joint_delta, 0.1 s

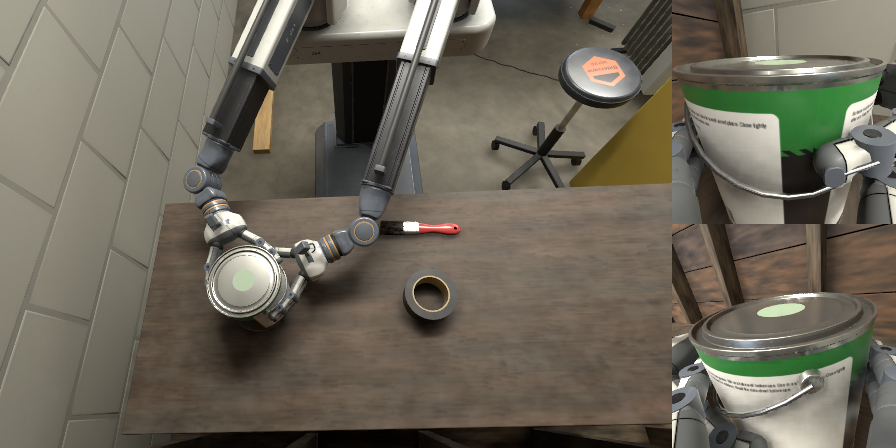R joints 30 68 148 96 -56 -17, 724 -321 112, 89 45 -13, 44 -89 -8, 126, tips 0 -74 146, 12 79 144, -12 80 144. L joints -22 70 256 100 -45 -26, 738 -287 91, 40 -91 -13, -91 -40 -8, 126, tips 0 77 144, 12 -81 143, -12 -78 145. Torso joints 648. Camera 975 -96 885, -42 -3 -91, 2 100 -5

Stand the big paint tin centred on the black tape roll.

R500500501501503501495t500538506i500479507m500478507 L499500501499499501498t500493502i500512504m500509503
